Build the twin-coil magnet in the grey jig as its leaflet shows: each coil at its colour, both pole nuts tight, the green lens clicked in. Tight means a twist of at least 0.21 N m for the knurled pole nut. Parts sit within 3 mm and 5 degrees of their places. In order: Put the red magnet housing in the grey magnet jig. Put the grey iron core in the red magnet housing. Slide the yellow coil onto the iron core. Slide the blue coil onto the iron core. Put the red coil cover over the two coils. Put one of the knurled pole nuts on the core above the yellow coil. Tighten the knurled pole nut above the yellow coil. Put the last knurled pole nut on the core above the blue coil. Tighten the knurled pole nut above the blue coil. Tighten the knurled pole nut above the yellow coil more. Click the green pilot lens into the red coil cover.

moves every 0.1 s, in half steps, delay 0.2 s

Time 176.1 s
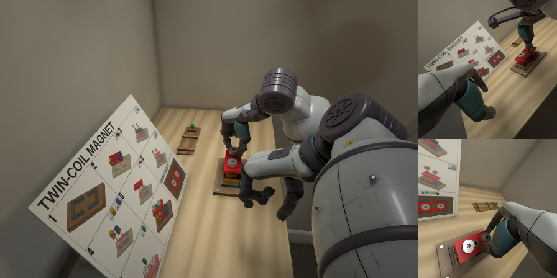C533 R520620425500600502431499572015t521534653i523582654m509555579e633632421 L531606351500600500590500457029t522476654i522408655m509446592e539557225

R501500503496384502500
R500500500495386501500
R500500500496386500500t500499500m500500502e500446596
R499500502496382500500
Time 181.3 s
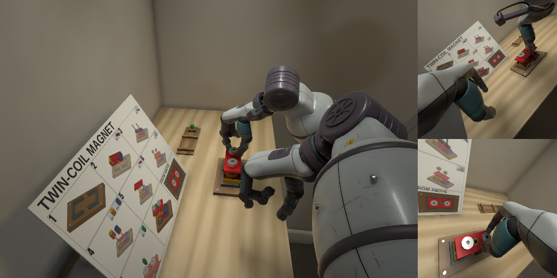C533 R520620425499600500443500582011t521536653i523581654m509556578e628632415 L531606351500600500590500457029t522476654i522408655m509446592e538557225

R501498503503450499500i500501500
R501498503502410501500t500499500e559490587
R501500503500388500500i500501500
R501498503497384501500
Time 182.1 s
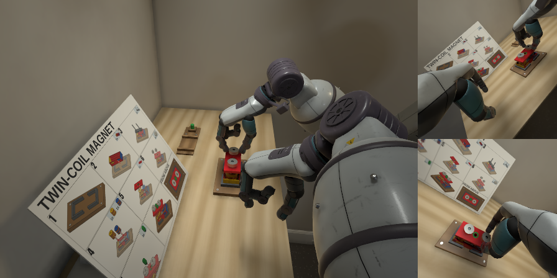C533 R520621425500600503400500497015t521534653i523583654m509556578e642623447 L531605351500600500590500457029t522476654i522408655m509446592e538558225

R498500503493394500500t500499500i500501500m500499514
R497500501494422499500t500503500i500497500m500499513
R497498501496454500500t501507499i501494499m500500507
R500498500497486501500t501509498i501492498m500500496
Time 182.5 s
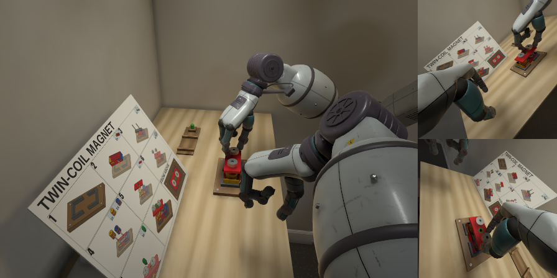C533 R520621425499600501431500427014t521534653i523584654m509554586e636612459 L531606351500600500590500457029t522476654i522408655m509446592e538557225

R502498501498514499500m500500496
R503500499498538499500t500508498i501493498m500500496
R501498498500560500500m500500496e534532474
R501498498500582500500t501507499
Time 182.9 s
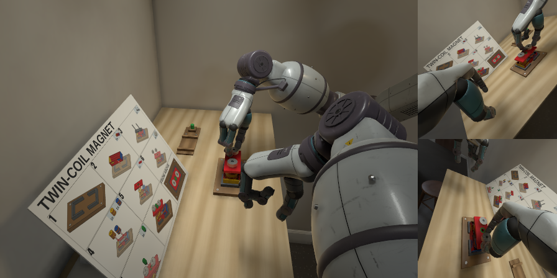C533 R520621425500600500435500424011t521537652i523582654m509554586e637612459 L531606351500600500590500457029t522476654i522408655m509446592e539557225

R501498498502598501500m500500496e534550444
R501498498502608501500
R501500498502612501500m500501497e498556407
R500500500502614501500
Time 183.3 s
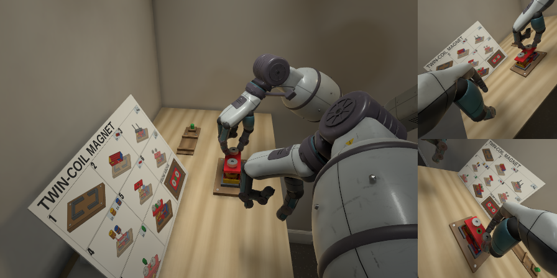C533 R520621425500600500403500476011t521536653i523582654m509554581e643622448 L531605351500600500590500457029t522476654i522408655m509446592e538558225

R500500500504614500500
R501498498504612500500
R501498498505602499500
R501498498504578498500
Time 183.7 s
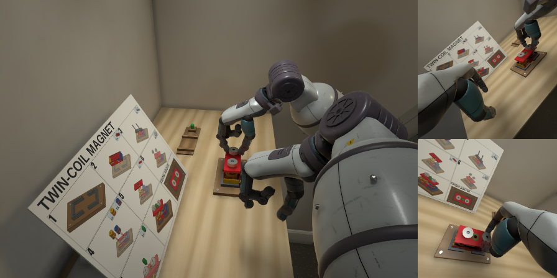C533 R520621425499600499416500555011t521536653i523581654m509555579e635631426 L531606351500600500590500457029t522476654i522408655m509446592e538558225

R499498497504552498500
R501500498504526498500
hold
R500498500503502499500
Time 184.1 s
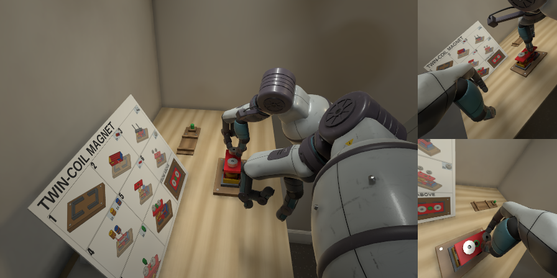C533 R520620425499600500453499588011t521536653i523581654m509555579e627632414 L531606351500600500590500457029t522476654i522408655m509446592e538558225

hold
hold
R500498500500484500500t501505499i500495499
R500498500500464500500t500501500i500499500
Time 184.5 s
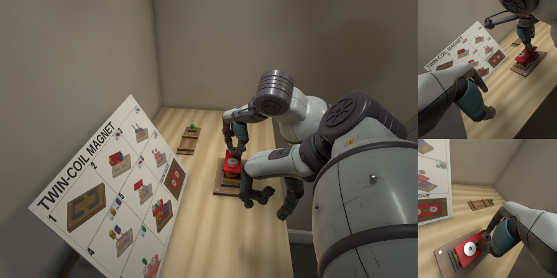C533 R520620425500600502454498589011t521536653i523581654m509555579e626632414 L531606351500600500590500457029t522476654i522408655m509446592e538558225

R501498503500430500500t500499500i500501500e549494569
R501498503500398500500
R501498503497384501500t499499500i500501500
R499498502496384502500
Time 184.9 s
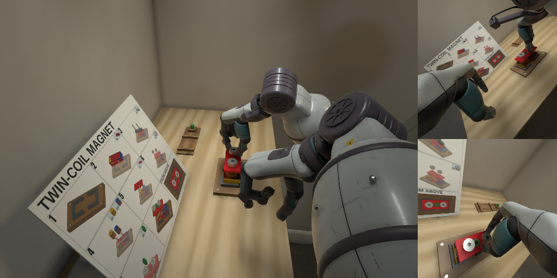C533 R520620425500600503425498567014t521535653i523583654m509555579e635630428 L531606351500600500590500457029t522476654i522408655m509446592e538558225

R499498502496386502500
R500500500496386500500
R500500500496384500500e492440586
R499500502493384500500t501501500i500501501m500499512
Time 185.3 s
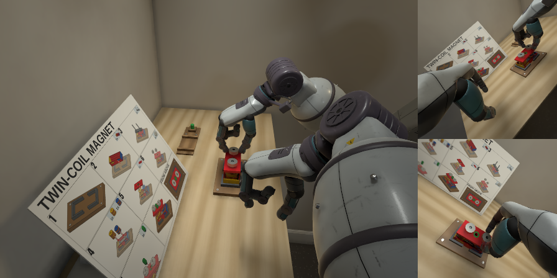C533 R520621425500600503401500489015t521534653i523583654m509555579e642621450 L531606351500600500590500457029t522476654i522408655m509446592e538558225

R497500501493404500500i500498501m500499514
R497498501496432500500t501504499i500498499m500500511
R498500499496468500500t501507498i501495498m500501500
R500498500496498500500t501510498i501493498m500500496
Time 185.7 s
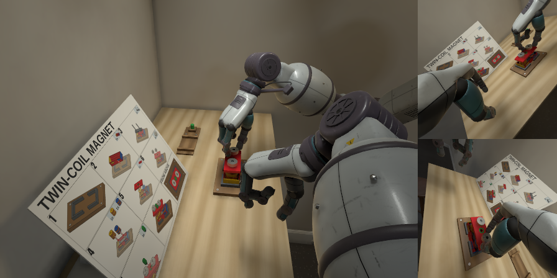C533 R520621425499600501434500425014t521534653i523583655m509554591e636610461 L531606351500600500590500457029t522476654i522408655m509446592e538558225

R501498498498524499500t500509498e515516486
R501498498500546500500m500500496
R501500498500570500500m500500496
R501500498500588500500i501493498m500500496e538544457
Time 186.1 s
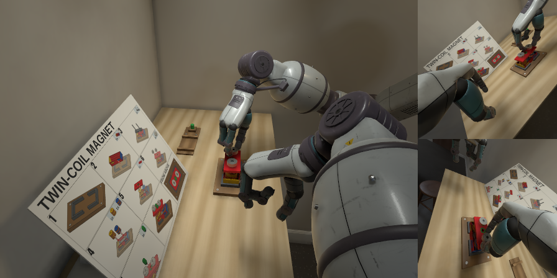C533 R520621425500600500432500427011t521536653i523582654m509554588e638612459 L531605351500600500590500457029t522476654i522408655m509446592e539557225

R500500500502602501500t502508498m500500496
R500500500502610501500e510558417
R500498500502614501500i500493499m500500496
R501498498502614501500
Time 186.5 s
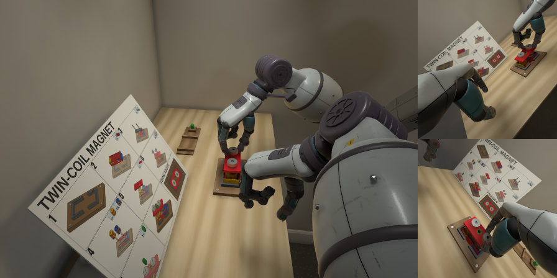C533 R520621425500600500401500484011t521537653i524582654m509555583e643622447 L531606351500600500590500457029t522476654i522408655m509446592e538558225

R501498498504612500500
R503500499505608499500m500501498
R501500498504592498500
R501498498504570498500
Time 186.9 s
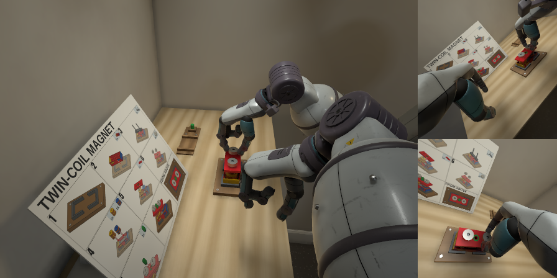C533 R520621425499600499421499561011t522537653i523582654m509555580e634631425 L531606351500600500590500457029t522476654i522408655m509446592e538558225

R500498500504532498500t500504499i500497499m500500501
R502500501504492498500t501500500i500501500m500499501
R501500503504448498500t500499500
R501498503501410498500i500501500e558486589
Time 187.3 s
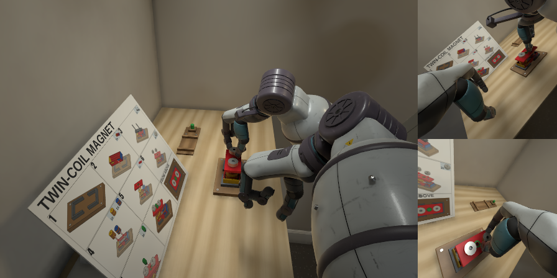C533 R520620425499600501449499586012t522536653i523582654m509555579e629632418 L531606351500600500590500457029t522476654i522408655m509446592e538558225

R501498503500390500500t499499500i500501500
R501498503497384501500i500501500
R499500502497384501500
R499498502495384501500i500499500
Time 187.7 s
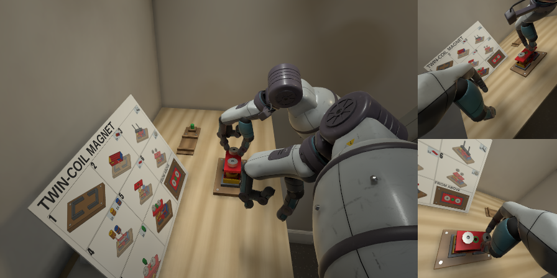C533 R520621425500600503408499538014t523534653i523584654m509555579e640627438 L531605351500600500590500457029t522476654i522408655m509446592e538558225

R499500502495384501500i500499500e504442591
R498498503495384501500
R499500502496394500500t499499500i500499500m499500514e459448552
R497498501496420500500t499502500i500498500m499500513
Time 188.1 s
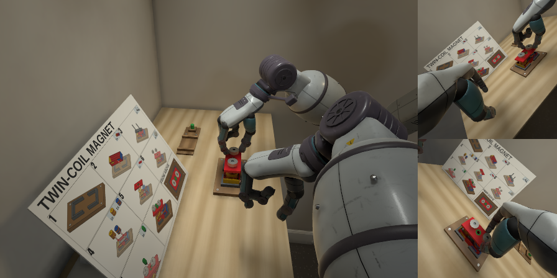C533 R520621425500600502410501457014t522534653i523583655m509555579e641615458 L531606351500600500590500457029t522476654i522408655m509446592e538558225

R498500499496454500500t500506499i501495499m500500507
R500500500496486500500t500509498i501492498m500500496
R500500500498514499500t500509498m500500496
R501498498498538499500t500509498i501493499m500500496
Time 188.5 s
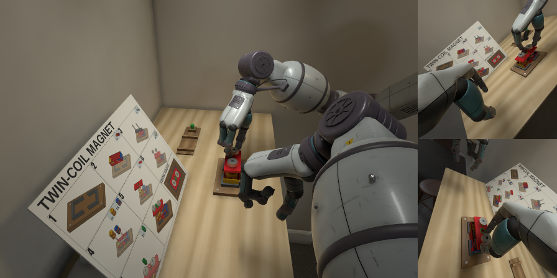C533 R520621425499600500440500420012t522535653i523581654m509554590e635610462 L531606351500600500590500457029t522476654i522408655m509446592e538558225

R501498498500558500500m500500496
R501500498500580500500t502509498e540538465
R501500498500598500500i501492498m500500496
R501500498502608501500e518558424
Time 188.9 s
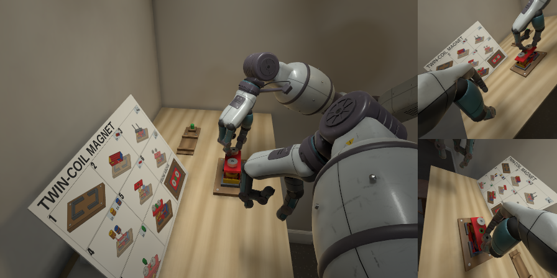C533 R520621425500600500418500443011t520536653i524581655m509554584e641615458 L531606351500600500590500457029t522476654i522408655m509446592e538557225

R501500498503612502500m500501497
R501500498502616501500
R501500498503618499500
R501500498504614498500t503509498m500501498
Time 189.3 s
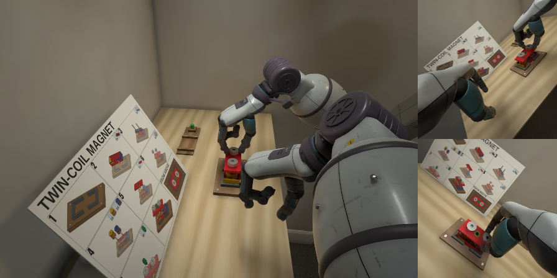C533 R520621425499600499402499517011t521536653i524580654m509555580e642626440 L531606351500600500590500457029t522476654i522408655m509446592e538558225

R501498498505598499500
R499498497505574499500
R501498498504550498500
R501498498504524498500
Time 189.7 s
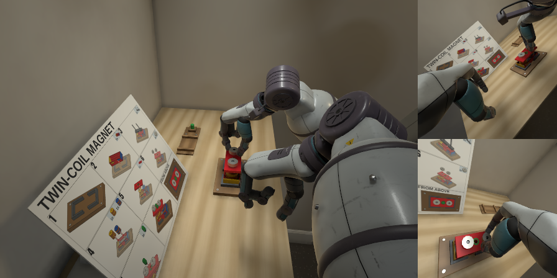C533 R520621425498600500440499580012t522536653i524580654m509556578e630631420 L531606351500600500590500457029t522476654i522408655m509446592e538558225

R501498498504508498500
hold
hold
R500500500500484500500t501505499i500495499
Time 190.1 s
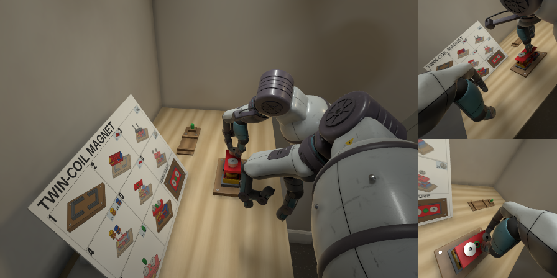C533 R520620425499600502455498589012t522536653i524581654m509556578e627631418 L531606351500600500590500457029t522476654i522408655m509446592e538557225

R500500500498462499500t500501500i500499500
R501498503499428497500t500499500i500501500e547492568
R499498502500398500500
R501498503499384502500t499499500
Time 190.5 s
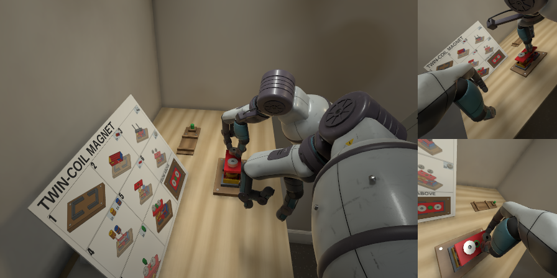C533 R520621425500600502439499579013t522535653i523582655m509556578e632630425 L531606351500600500590500457029t522476654i522408655m509446592e538558225

R502498501497380501500t499499500i500501500
R500498500495382501500i500502500
R499498502495384501500
R499500502495386501500t500499500m500500502e493440582
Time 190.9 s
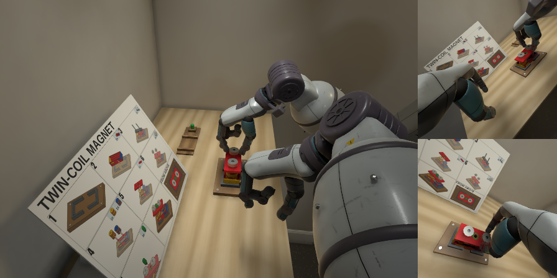C533 R520621425500600503400500508015t522533653i523583655m509556578e642622448 L531605351500600500590500457029t522476654i522408655m509446592e538558225

R499500502494388499500t500501500m500498515
R497500501494408499500
R497498501495434501500t500505499i500496499m500500509
R498500499496468500500t499500500i500498500m500501503
